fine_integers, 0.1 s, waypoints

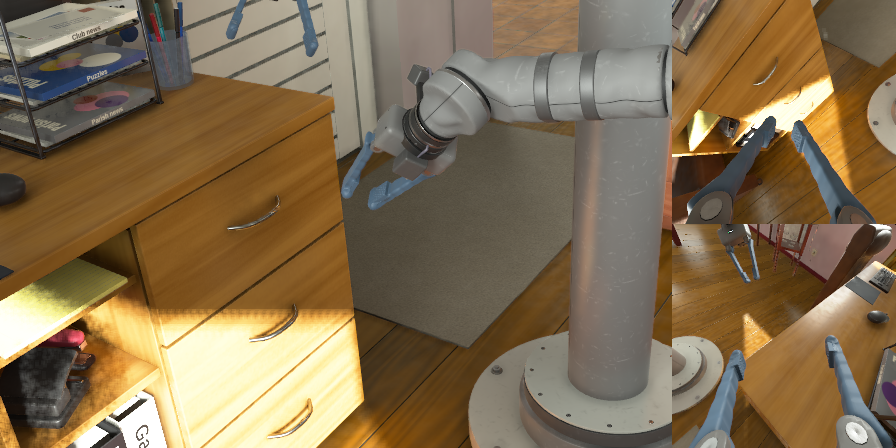R 511 -261 338, 30 75 -59, 92 -8 37, 124. L 481 117 213, 37 -61 -70, -81 15 -56, 26. Camera 760 1146 750, -19 -86 -48, -96 28 -11
51096,-26122,33828,-17116,-18903,-12147,12400,48138,11733,21323,16273,-23516,11940,2583

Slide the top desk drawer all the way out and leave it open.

51094,-26129,33824,-17110,-18895,-12157,12400,51012,4377,19681,13604,-27594,12510,2583
